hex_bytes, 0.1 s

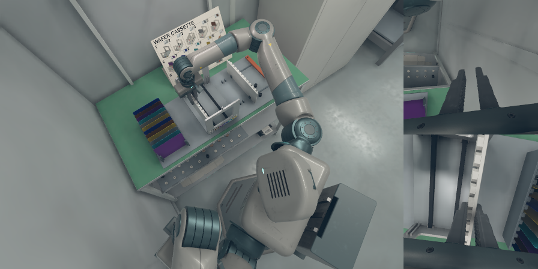R -150 931 561, 1 100 1, -84 1 -54, 14. L -160 644 -62, -40 90 -18, -54 -39 -74, 20. Base. Camera 1948, -11 92 37, 99 12 0

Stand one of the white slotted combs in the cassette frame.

800800800800800800FFF800800800800800800D7C800800800
